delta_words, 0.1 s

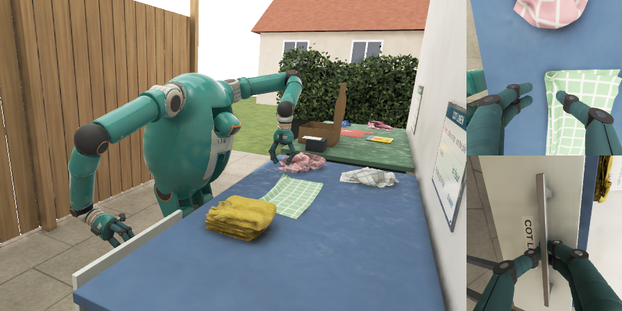R -299 549 891, 84 33 -43, 30 -94 -14, 0, tips 0 -5 144, 12 0 145, -12 1 144. L 237 386 1380, 2 100 1, 88 -1 -47, 36, tips 0 27 145, 12 -26 147, -12 -26 146. Base. Camera 1290, 1 26 97, 100 -4 0

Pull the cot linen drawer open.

R left 21 away 12 tipaway 1 tipleft 2t500520488i500486492m500488493 L left 1 up 1 away 1 tipaway 0 open 1t500500500i500499500m500500500
